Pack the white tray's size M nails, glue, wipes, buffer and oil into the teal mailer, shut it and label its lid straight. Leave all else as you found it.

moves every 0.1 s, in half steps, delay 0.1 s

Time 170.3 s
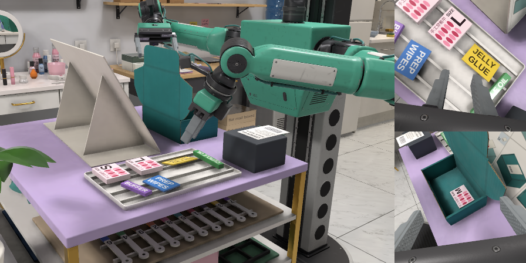C517 R470545607520562424403500475110e463536739 L494576479457588522543499590032e609538476

L426502396498532502500
L426502410498528502500
L431502425498522502500
L446500448498516500500
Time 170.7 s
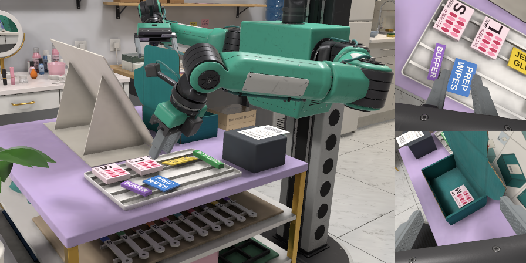C517 R469545607520562424403500475110e463536739 L477577457462587531562499579032e585539481

L464500469496510500500
L481496487
hold
hold
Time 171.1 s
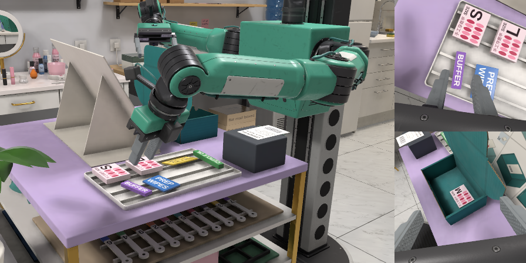C517 R469545607520562424403500475110e463536739 L474577454463588531564500577032e574538485

L502498502500500500500
hold
hold
hold
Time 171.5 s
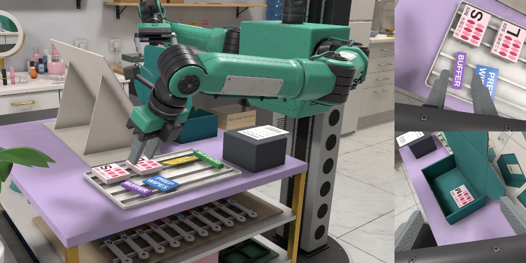C517 R469545607520562424403500475110e463536739 L474577454463588531564500577032e574538485

hold
L504498502
L504498504
hold
hold
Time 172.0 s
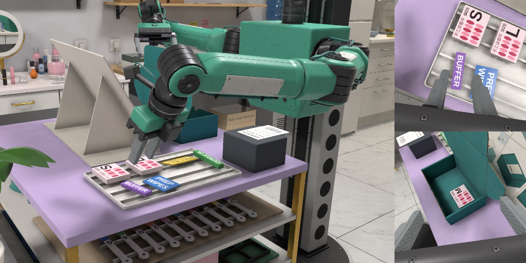C517 R469545607520562424403500475110e463536739 L474577455463588531564500577032e574538485

hold
L493522508
L485544515500498500500
L483556519
L487554515
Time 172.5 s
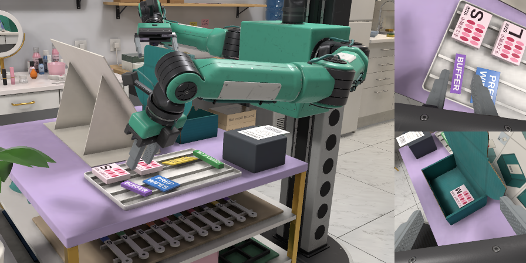C517 R469545607520562424403500475110e463536739 L471583456463588531563500577032e573542486

L493550510
L498540504
L502522502
hold
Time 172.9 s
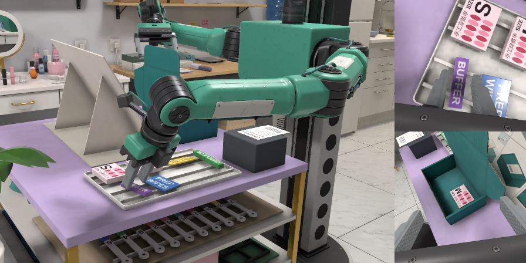C517 R469545607520562424403500475110e463536739 L470593458463588531563500577032e572546486

hold
L502498502500500500468
L502498500
hold
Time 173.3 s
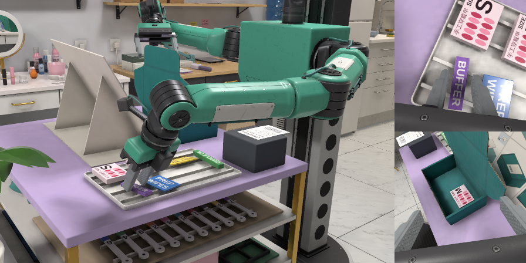C517 R469545607520562424403500475110e463536739 L470593458463588531563500577019e572546486

hold
L504494502
L504476502
L502456500
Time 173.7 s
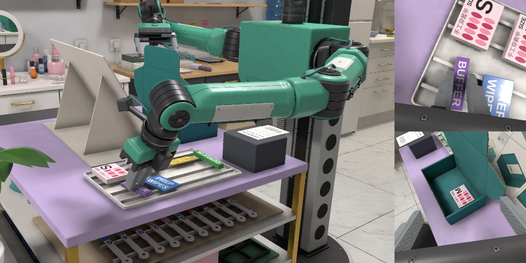C517 R469545607520562424403500475110e463536739 L470593458463588531563500577019e572546486

L502446502
L502452502
L504472500
hold
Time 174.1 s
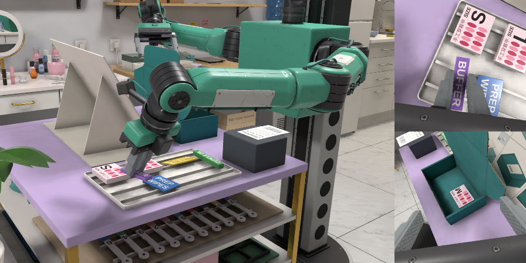C517 R469545607520562424403500475110e463536739 L470583458463588531563500577019e572541486

L504498500
L502498502
L504496504
L513486519
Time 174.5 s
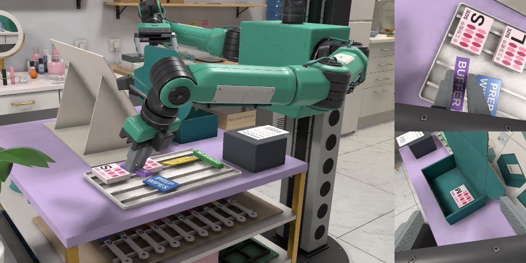C517 R469545607520562424403500475110e463536739 L470583458463588531563500577019e572541486

L525472536
L544456561500498500500e572480471
Re498496498 L558450583500494500500
L571460602500484502500
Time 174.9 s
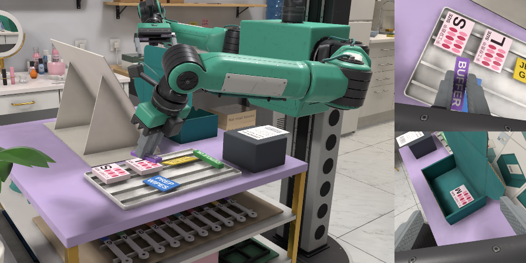C517 R469544607520561424403500475110e463535739 L477575470462588529562500579019e587538480

L576482614500476500500e610494476
Re496502496 L577490618502470500500e602488483
L579496620502468500500e589488491
L575500622502464500500e575490496
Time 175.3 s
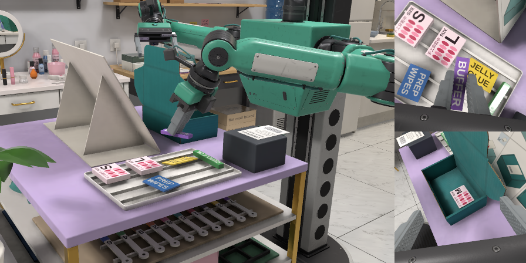C517 R469545607520562424403500475110e463536739 L493573494457588520544501590019e609536476

L571496624502458500500e552480500
L565500625502450498500
L555498626502444500500
L545500626502438498500
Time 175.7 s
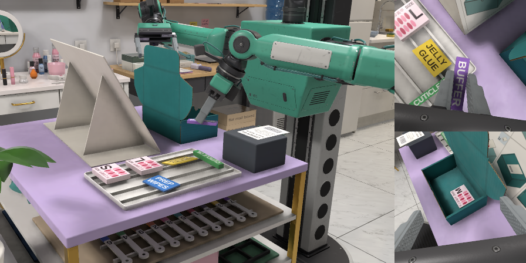C517 R470544607520562424403500475110e463536739 L506573520452588505511500599019e616532476

L535500625502432498500
L511500621502434498500e364452524
L481500615502440498500e332452542
L446500604502448496500e319458561
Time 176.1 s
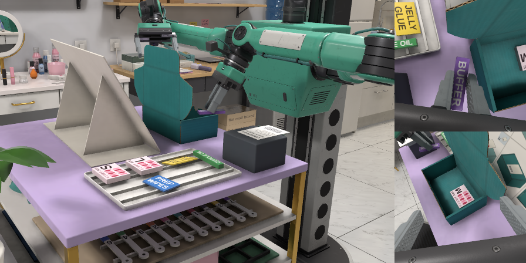C517 R469545607520562424403500475110e463536739 L507573547458589482461500592019e590523481

L423500595502458496500e328470575
L422506576502468498500e362488572
L436518555502478498500e401502559
L456542529502486500500
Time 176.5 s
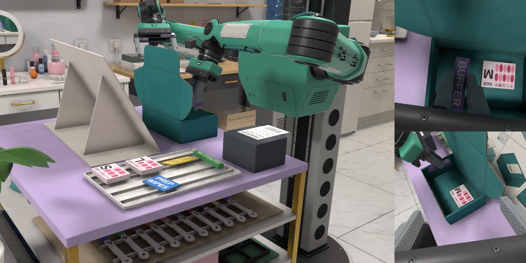C517 R469545607520562424403501475110e463536739 L493575561465590474443501582019e561519496

L473564508
L486574497
L492570493
L496556494500500500500
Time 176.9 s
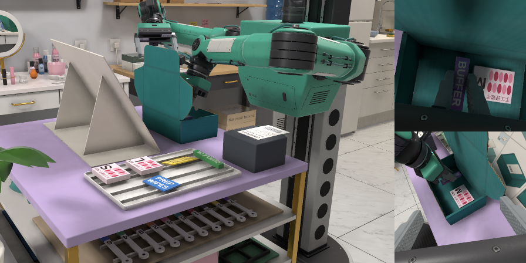C517 R469545607520562424403500475110e463536738 L489590562465590474441501581019e555528497

L500540498
L502520500
L502506500500500500511
hold
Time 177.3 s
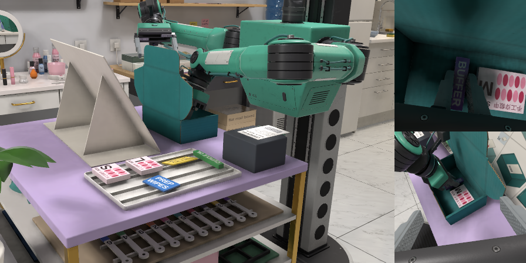C517 R469545607520562424403500475110e463536739 L488595561465590474441501581030e555531497

hold
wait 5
L504498498
L504498496
hold
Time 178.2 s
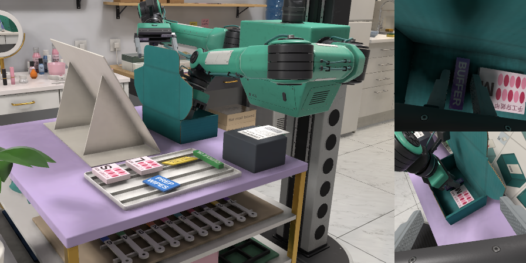C517 R469545607520562424403500475110e463536739 L488595561465590474441501580030e555531497

hold
L502500500
L502496500
L502478500
L504452502e506472498
L512426505e510454501
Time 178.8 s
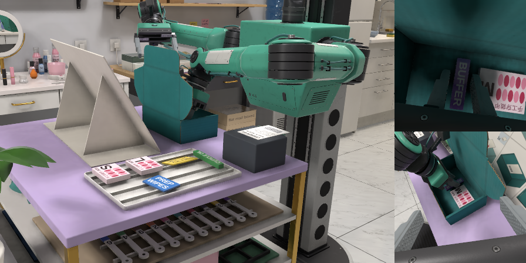C517 R469545607520562424403500475110e463536739 L488592561465590474441501580030e555528497

L521410508e514446501
L532418496500504502500
L544440479500510502500
L564466451500516500500
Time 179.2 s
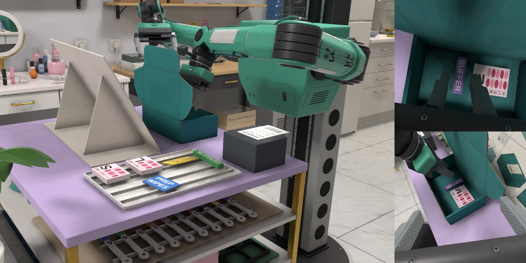C517 R469545607520561424403500475110e463536739 L494575560464590475443500582030e562519495

L581486430500522500500
L591496411498532502500e656524425
L590498398498542502534e688534432
L570498391498554502500e698542451
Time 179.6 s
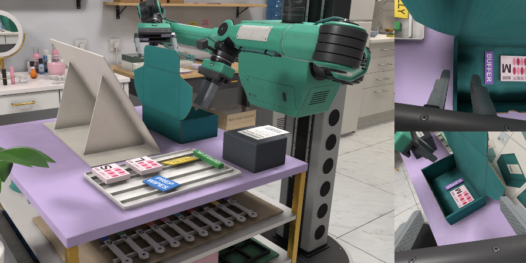C517 R469545607520561424403500475110e463536739 L509573546459589481459500591030e593523480

L544500389498564502500e682548473
L516500389498570500500e643542491
L494500389500572500500
L475502384500568500500
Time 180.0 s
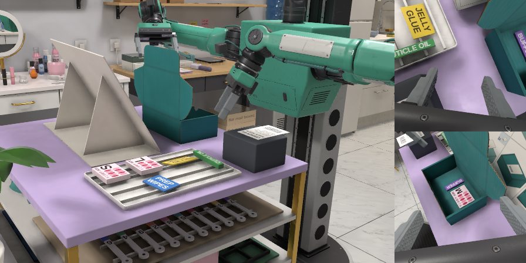C517 R470544607520562424403500475110e463536739 L517573522454589502505500600064e625532477

L459506379498562502500
L445508378498550502500
L435510379498540500500
L429510382498532500500e416506498
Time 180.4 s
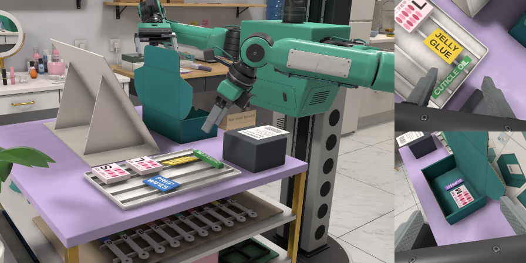C517 R469545607520562424403500475110e463536739 L507575497458588521544500590064e620537476

Re498498496 L428510384498530500500
L432508391498528500500
L439508403498524500500
L451510424498518500500
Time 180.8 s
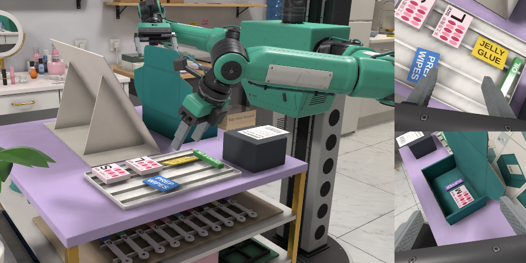C517 R469544607520562424403500475110e463536739 L493577472463588530562499578064e601537477

L466504447498514500500
L482500473
hold
hold
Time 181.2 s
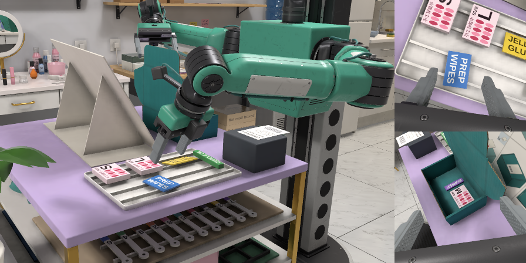C517 R469545607520562424403500475110e463536739 L486578462466588533568499573064e591538479

L502498502
hold
hold
L500498502
hold
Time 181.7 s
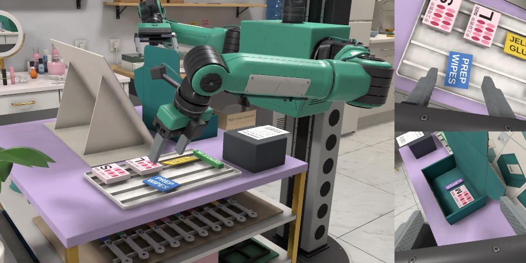C517 R469545607520562424403500475110e463536739 L486578462466588532568500573064e591538479

L500498502
hold
hold
L493520510500502502500
L487542519
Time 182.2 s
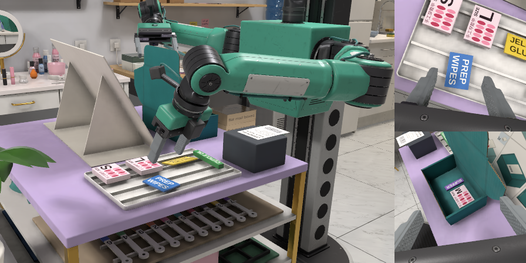C517 R469545607520562424403500475110e463536739 L486579463466588532568500573064e591539479

L484556521
L489554515
L495550510
L500540504
